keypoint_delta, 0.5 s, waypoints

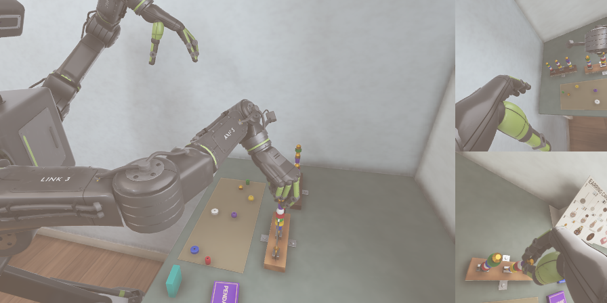R 117 405 510, 0 100 0, 78 0 -62, 4, tips 16 36 124, 24 53 125, 5 58 126, -10 43 56, -22 41 51. L -153 106 759, 0 100 0, -97 0 -24, 96, tips 15 12 123, 21 -106 124, 4 -106 125, -13 -107 122, -28 -104 102. Base. Camera 544, -2 47 88, 100 4 0

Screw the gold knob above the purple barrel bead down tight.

R499499499505500499496500502t504522491i497491496m500487494r500500500l500500500 L500500500 B500500500
